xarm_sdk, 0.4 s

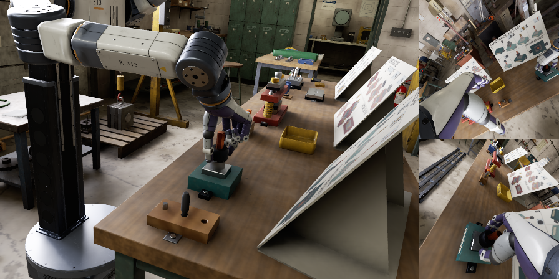R 658 -335 928, 0 0 -100, 27 96 0, 46, tips 15 16 124, 24 77 125, 6 77 125, -10 40 66, -22 39 60. L 518 -59 1268, 0 0 -100, -100 0 0, 96, tips 15 12 123, 21 -106 124, 4 -106 125, -13 -107 122, -28 -104 102. Camera 832 -931 1192, -29 89 -36, 93 35 10
right.set_servo_cartesian([658.4, -334.7, 927.8, 179.8, 0.0, 164.3])
right.set_gripper_position(404)
right.move_thumb(15.2, 16.2, 124.2)
right.move_index(24.2, 76.8, 125.4)
right.move_middle(6.2, 77.0, 125.0)
right.move_ring(-10.0, 40.2, 66.0)
right.move_little(-21.7, 39.4, 59.6)
left.set_servo_cartesian([517.6, -59.2, 1268.5, -180.0, 0.1, -90.0])
left.set_gripper_position(850)
left.move_thumb(15.1, 12.0, 123.1)
left.move_index(21.1, -105.7, 124.2)
left.move_middle(4.0, -106.2, 125.3)
left.move_ring(-12.5, -106.9, 121.6)
left.move_little(-28.1, -104.4, 102.2)

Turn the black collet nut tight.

right.set_servo_cartesian([658.4, -334.4, 928.3, 180.0, -0.2, 179.9])
right.set_gripper_position(188)
right.move_thumb(15.3, 19.5, 124.4)
right.move_index(24.2, 68.1, 125.4)
right.move_middle(6.2, 73.5, 125.5)
right.move_ring(-10.0, 40.2, 65.6)
right.move_little(-21.3, 39.5, 58.9)
left.set_servo_cartesian([517.4, -58.8, 1268.5, -180.0, 0.0, -90.0])
